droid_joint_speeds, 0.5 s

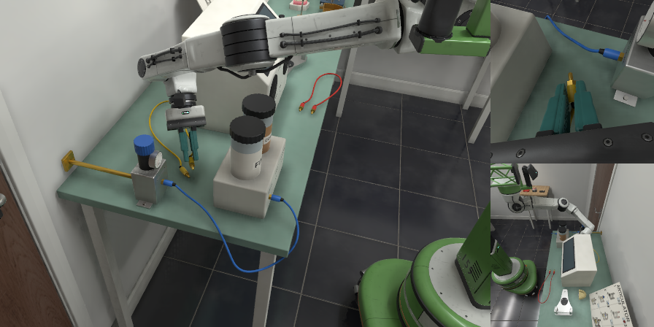R joints -9 83 123 56 -84 -98 24, 827 -45 932, -18 66 -73, 96 27 0, 13. Torso joints 545. Base. Camera 703 765 1644, -1 -74 -67, -100 -2 4

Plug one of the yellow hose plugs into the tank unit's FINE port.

[-0.01, 0.03, -0.02, 0.03, -0.01, -0.03, -0.01, 1.00, 0.000, 0.000, 0.000, 0.000]
